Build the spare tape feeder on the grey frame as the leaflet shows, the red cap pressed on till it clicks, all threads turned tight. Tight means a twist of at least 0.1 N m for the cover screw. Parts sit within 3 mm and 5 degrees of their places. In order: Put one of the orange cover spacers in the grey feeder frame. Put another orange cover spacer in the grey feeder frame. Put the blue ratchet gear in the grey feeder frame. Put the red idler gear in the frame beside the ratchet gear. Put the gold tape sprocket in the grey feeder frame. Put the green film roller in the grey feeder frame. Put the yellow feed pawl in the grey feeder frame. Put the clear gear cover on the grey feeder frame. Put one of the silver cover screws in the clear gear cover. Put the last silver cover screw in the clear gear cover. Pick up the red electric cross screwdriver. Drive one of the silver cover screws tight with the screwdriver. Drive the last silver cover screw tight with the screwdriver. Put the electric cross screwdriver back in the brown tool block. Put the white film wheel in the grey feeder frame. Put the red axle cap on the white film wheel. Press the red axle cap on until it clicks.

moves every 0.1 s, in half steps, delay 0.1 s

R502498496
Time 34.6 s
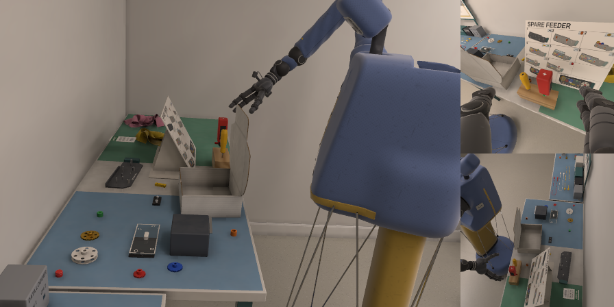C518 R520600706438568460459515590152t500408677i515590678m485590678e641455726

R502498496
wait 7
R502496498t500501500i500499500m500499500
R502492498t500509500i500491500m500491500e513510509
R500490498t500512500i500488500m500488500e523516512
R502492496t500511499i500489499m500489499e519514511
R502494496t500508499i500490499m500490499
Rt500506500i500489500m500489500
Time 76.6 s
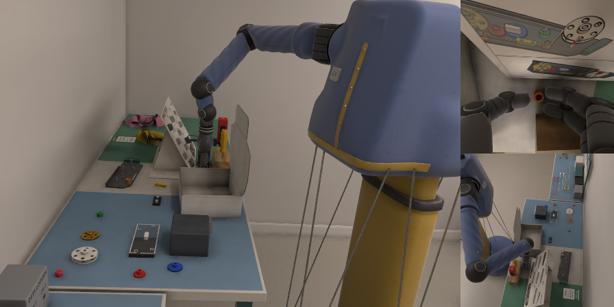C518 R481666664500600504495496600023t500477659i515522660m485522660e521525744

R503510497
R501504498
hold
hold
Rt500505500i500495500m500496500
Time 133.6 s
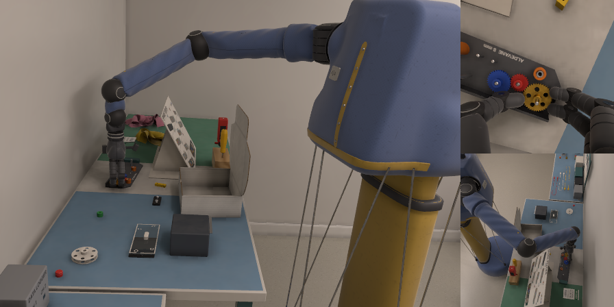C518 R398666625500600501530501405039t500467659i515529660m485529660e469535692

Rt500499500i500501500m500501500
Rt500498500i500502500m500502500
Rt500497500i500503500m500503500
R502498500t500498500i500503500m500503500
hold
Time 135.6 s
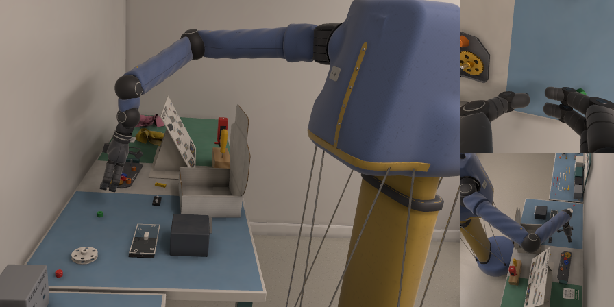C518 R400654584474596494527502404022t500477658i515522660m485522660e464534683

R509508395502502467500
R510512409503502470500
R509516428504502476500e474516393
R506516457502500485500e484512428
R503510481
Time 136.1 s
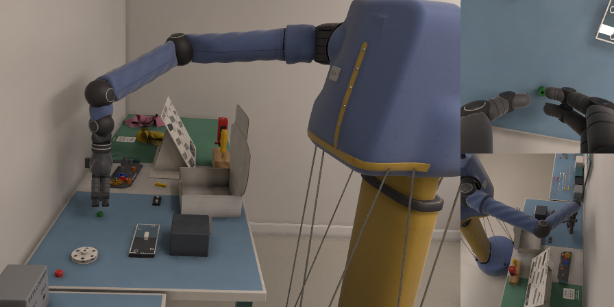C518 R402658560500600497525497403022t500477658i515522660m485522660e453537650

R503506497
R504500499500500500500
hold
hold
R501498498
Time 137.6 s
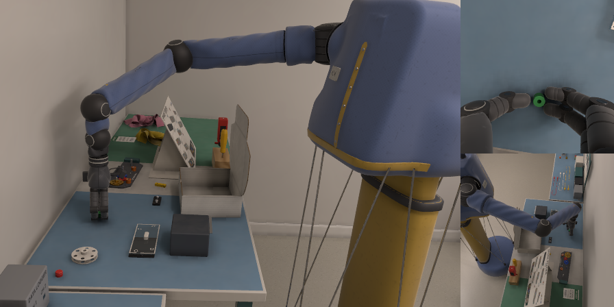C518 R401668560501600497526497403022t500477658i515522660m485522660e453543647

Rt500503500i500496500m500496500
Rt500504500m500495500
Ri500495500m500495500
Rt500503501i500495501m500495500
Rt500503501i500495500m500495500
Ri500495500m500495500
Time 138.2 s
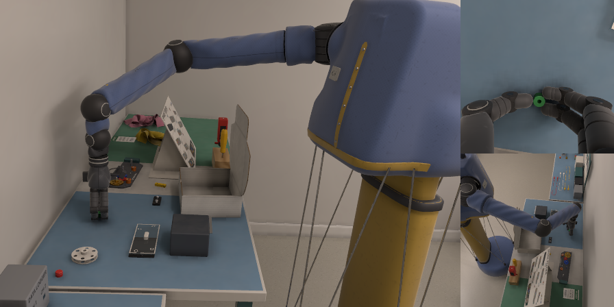C518 R401668560501600497526497403012t500481658i515517660m485516660e453543647

Rt500499500i500499500m500499500
Rt500500499i500499499m500499499
Rt500502498i500498498m500499498
R502498500
Rt500503499i500497499m500498499
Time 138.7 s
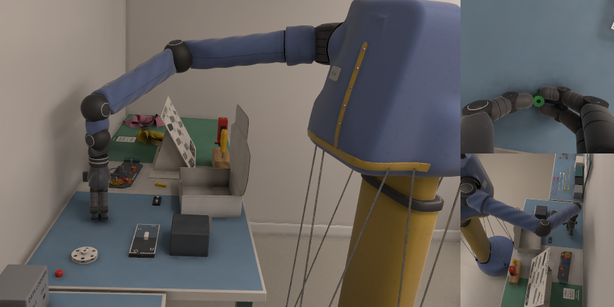C518 R401668560501600497526497403009t500482658i515514660m485514659e453543647

hold
hold
R502492500
R502486500
R501476506
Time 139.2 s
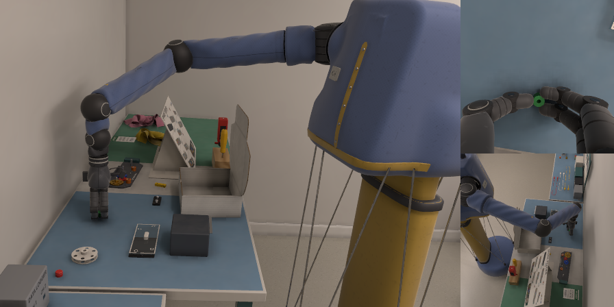C518 R401668560501600497526497403008t500483658i515513660m485514660e453543647

R502470518
R501466545
R499466572500502500500e510478559
R497470596e516476574
R497474606
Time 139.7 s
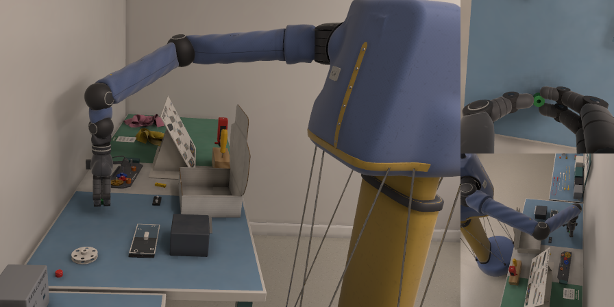C518 R401661571500600497525497403008t500483658i515513660m485514660e455538657

R497476612
R496478610
R496480610502502500500
R496482610e529482569
R496486610500502500500
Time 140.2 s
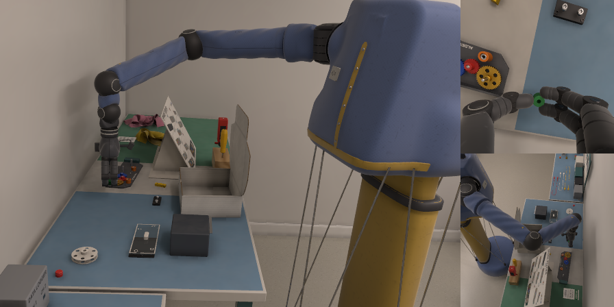C518 R400656601500600497524497403008t500483658i515513660m485514660e462534679

R497486612
R497488612502502500500
R497490612502502500500
R496494610e533492552
R497498612500502500500e533492550
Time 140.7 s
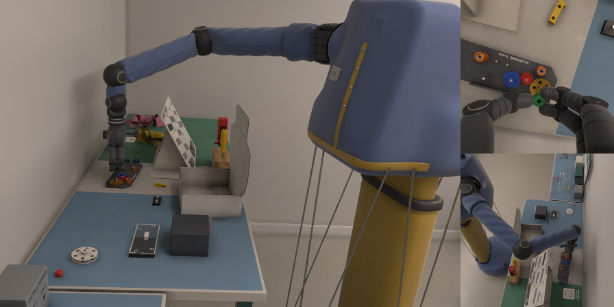C518 R398653631501600497523497403008t500483658i515513660m485514660e472530698

R497500606e534496547
R498506599e530504540
R498512577e520506524
R499514548
R501516520
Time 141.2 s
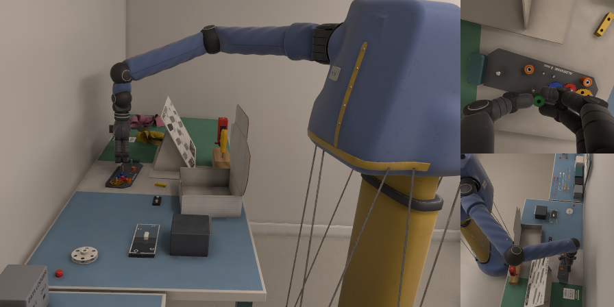C518 R397656656501600496522496403008t500483658i515513660m485514660e482529711

R503512503
R501502498
hold
hold
hold
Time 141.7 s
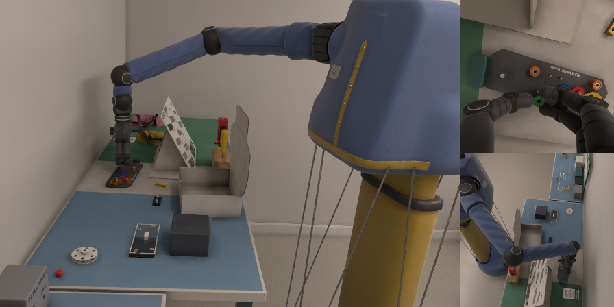C518 R397658657501600497522497402008t500483658i515513660m485514660e482530711

hold
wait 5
R503500497
R505504497
R505506497
R505506497
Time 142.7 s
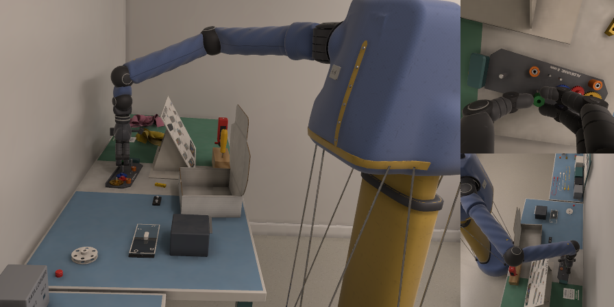C518 R397659657501600497522497403008t500483658i515513660m485514660e482530711

R503504497
R503502497
hold
R501498498
R502498500
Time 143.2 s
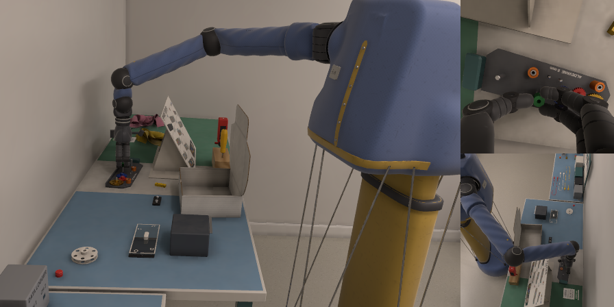C518 R397661656501600497522497403008t500483658i515513660m485514660e481531710

R502500500
hold
R501500498
R503502497
R503506497
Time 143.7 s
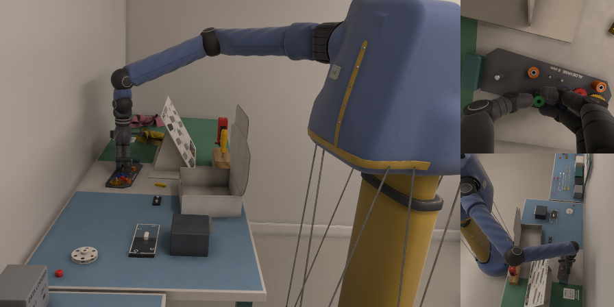C518 R397662656501600497522497403008t500483658i515513660m485514660e481531710

R502508500
R502492500
hold
hold
hold
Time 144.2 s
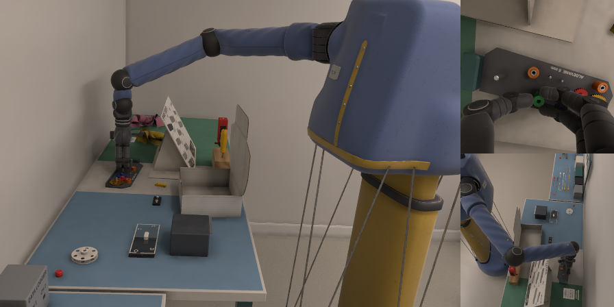C518 R397662657501600497522497403008t500483658i515513660m485513660e481532710

hold
hold
R501498498
R501502498
R503506497
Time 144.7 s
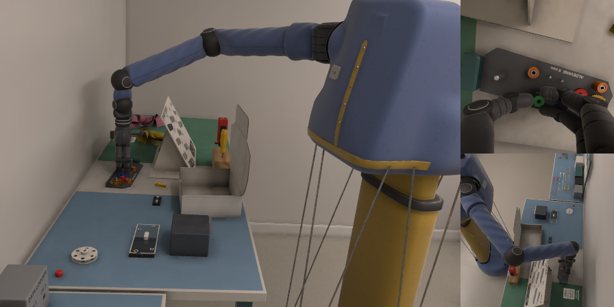C518 R397662657501600497522497403008t500483658i515513660m485513660e481532710

R503508497t500502500i500498499m500499500
R501508498
R502508500
R504508499500502500500i500499499
R503508497
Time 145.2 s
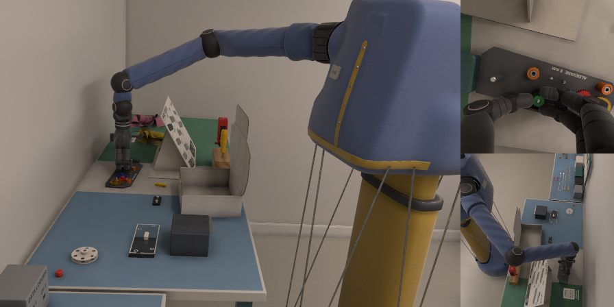C518 R397665657501600497522497403008t500482658i515513660m485513660e481533709

R503506497
hold
Rt500502499
Rm500498499
Ri500498499
Ri500499499m500499499
Rt500501500i500499500m500501500
Rt500499500i500502500m500502500
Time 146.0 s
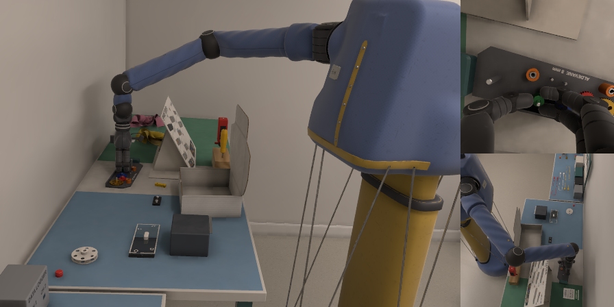C518 R397667656501600497521497402008t500482659i515514660m485513660e481534709

Rt500497500i500503500m500503500
hold
hold
R502494500
R502486500
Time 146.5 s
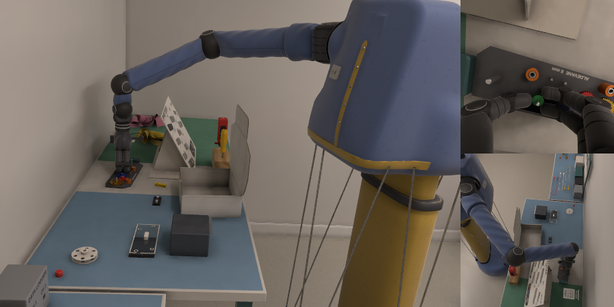C518 R397667656501600497521497402014t500479659i515516660m485516660e481534709

R502474500t500496500i500506500m500506500
R502462500
R503456497500496502500m500505500
R504454493500490502500t500499500
R507460488501482504500
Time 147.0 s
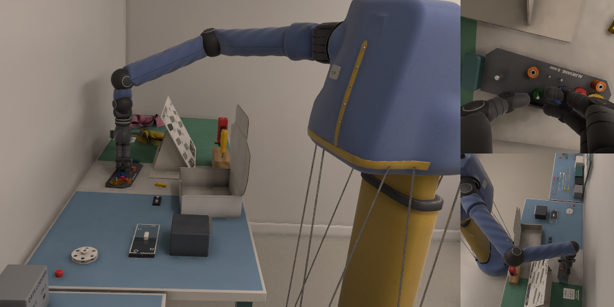C518 R397660656500600497522497403023t500476658i515522660m485522660e482531711

R510470483504474507500
R513478478504466509500e503486505
R513478476504464509500e506486507
R513480478504464509500e503488505
R515480478504464509500
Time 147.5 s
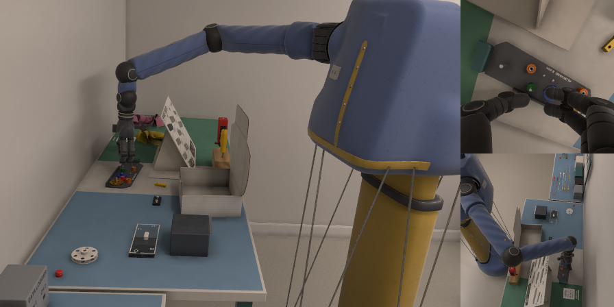C518 R399653652494600499545501411024t500476658i515522660m485522660e484527714

R515482476504464509500
R517484475506462509500
R517482475507464511500
R517482475507464511500
R517484477506464509500
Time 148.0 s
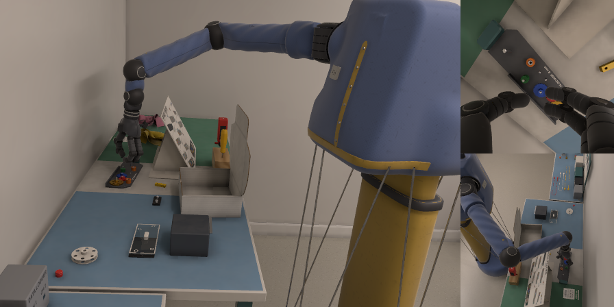C518 R403649646484599501574512433024t500476658i515522660m485522660e486524716

R517486477508464508500
R519488477508464508500
R521488476508464508500e503490503
R521490478508464508500
R523490476511464510500
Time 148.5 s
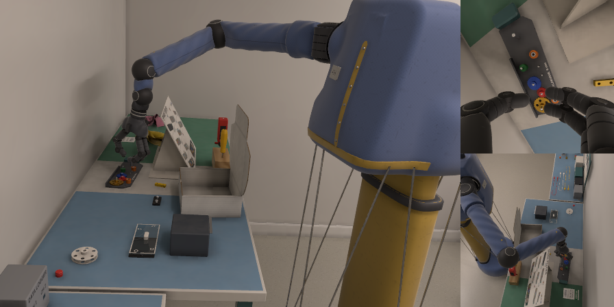C518 R407646640477597502589521459024t500476658i515522660m485522660e487522717

R525492477511464510500
R524492480510464508500
R527496483510466506500
R527498483511466503500
R527498483510464500500
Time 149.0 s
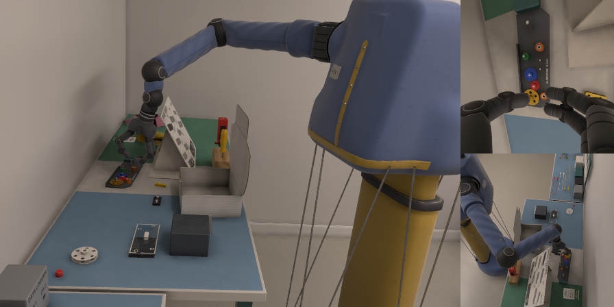C518 R413645635469595502595531495024t500476658i515522660m485522660e488521719

R527498485511464495500
R530500487510466491500e492492494
R528500487510466489500
R528500489510464489500
R529504491510464489500
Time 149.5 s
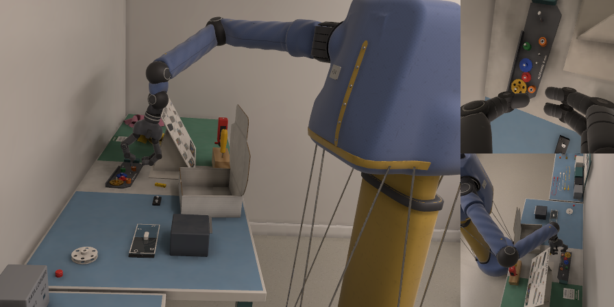C518 R419646632473596502593526525024t500476658i515522660m485522660e487520717

R529506493510464489500
R529506493508464490500
R528506495508464490500
R528508495507464488500
R526510496507464488500e489496488
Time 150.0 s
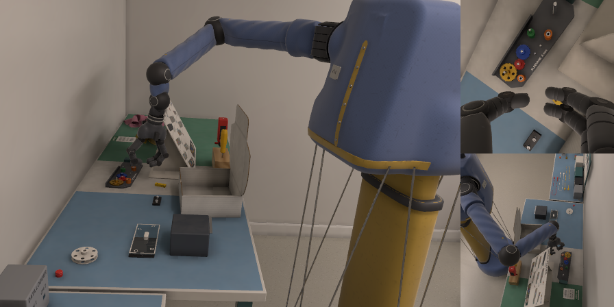C518 R426648630481598502581515557024t500476658i515522660m485522660e485520716

R526512496505464488500
R526510496506464490500
R526512498504464491500
R524512498503464489500
R525514500503464489500
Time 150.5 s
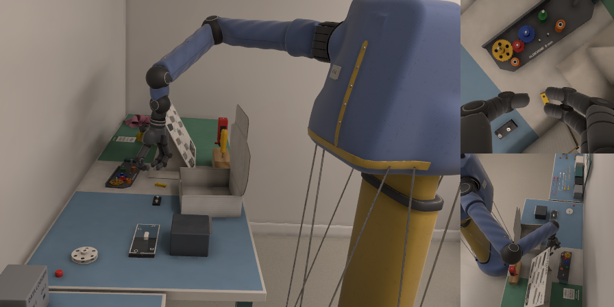C518 R433652629491600502556504583024t500476658i515522660m485522660e483519713

R526514498503464489500
R526514498503464489500e492502492
R522514499501468489500e491500490
R518516498500474492500e491504488
R514516497501482496500
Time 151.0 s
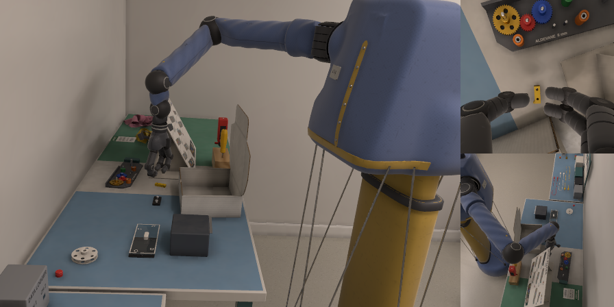C518 R438656629499600503530498595024t500476658i515522660m485522660e481520711

R508512500
R504506501500498500500
R504502499
hold
hold
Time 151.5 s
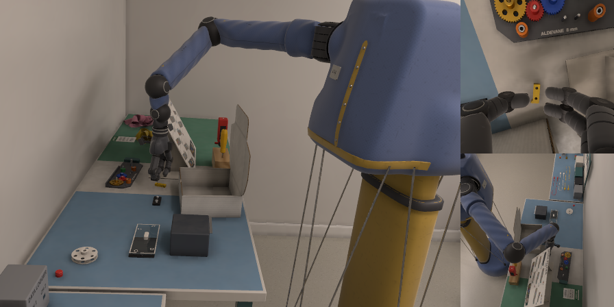C518 R440660629501600503522497598024t500476658i515522660m485522660e480521710

hold
R503502497
R505508497
R508518498
R510524498
R507526496
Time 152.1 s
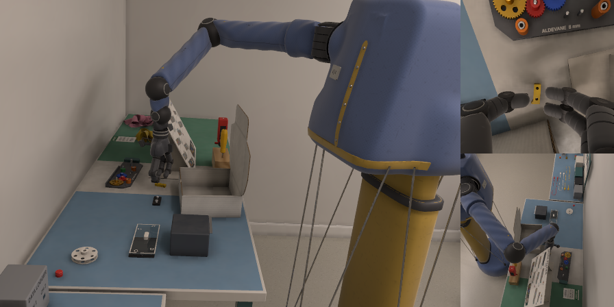C518 R441663629501600503522497597024t500476658i515522660m485522660e480523709

R505522497
R503516497
R503510497500500500500
R502504500
hold
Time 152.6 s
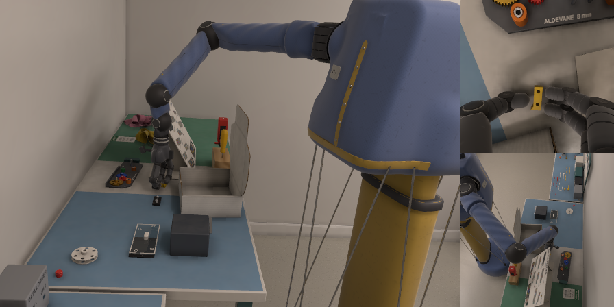C518 R441668629501600503522497597024t500476658i515522660m485522660e479525708

R502498500
Rt500505500i500496500m500496500
Rt500506500i500495500m500495500
Ri500495500m500495500
Rt500503500i500495500m500495500
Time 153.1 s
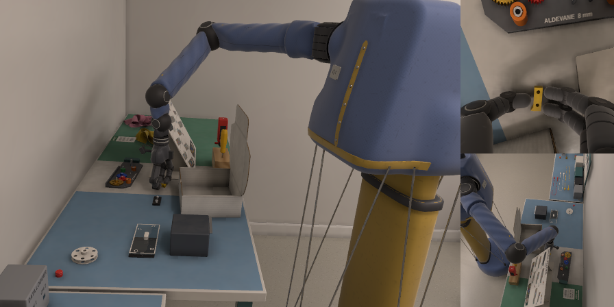C518 R441668629501600503522497597016t500480658i515519660m485519660e479525708

Rt500502500i500495500m500495500
Rt500502500i500495500m500495500
Rt500499500i500500499m500500499
Rt500501499i500499499m500499499
Rt500502498i500499498m500499498
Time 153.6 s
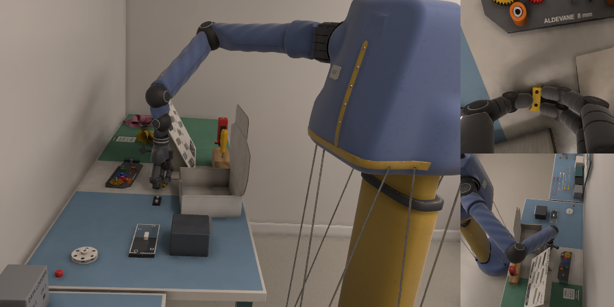C518 R441668629501600503522497597011t500481658i515515660m485515660e479525708

Rm500498499
Rt500503499i500497499m500497499
hold
hold
R501492498
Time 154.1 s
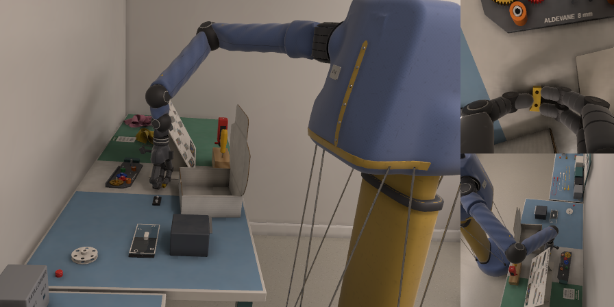C518 R441669629501600503522497597010t500482658i515515660m485515660e479525708

R501486498t500503499
R500476500500504500500
R496470501500508500500
R490468502500516500500
R483468504500526500500
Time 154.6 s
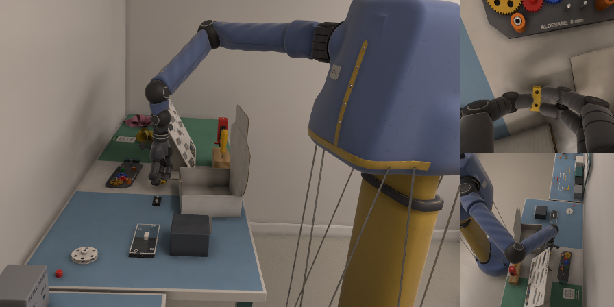C518 R440664629501600503526497597010t500482658i515515660m485515660e480524709

R476470504500534500500e500486502
R472470505500538500500
R471472507500538500500
R471472509502538500500
R471474507502538501500
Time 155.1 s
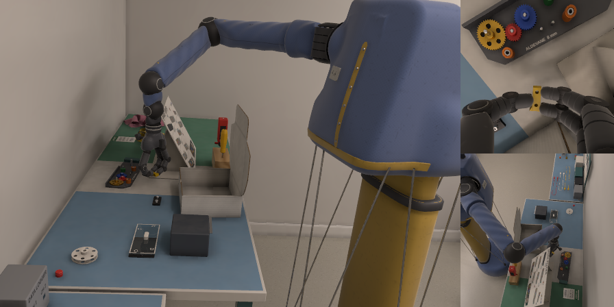C518 R433657631502600502555497584010t500482658i515515660m485515660e480521710

R469474508500538502500
R468476512500538500500
R466478514500538500500
R465484519500538500500
R465490523500540502500e500498500
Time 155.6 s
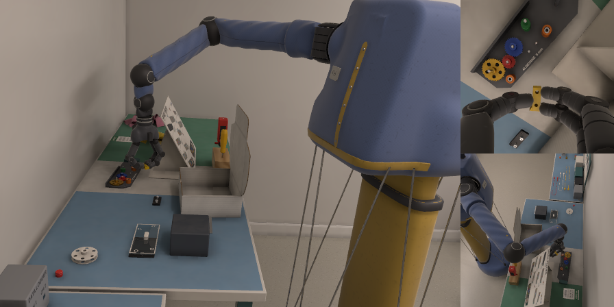C518 R424652634503600501580497560010t500482658i515515660m485515660e480520710

R467494527502540501500e500500498
R470498528502538500500
R470504530500538500500
R467504533500538502500
R469508532500538502500
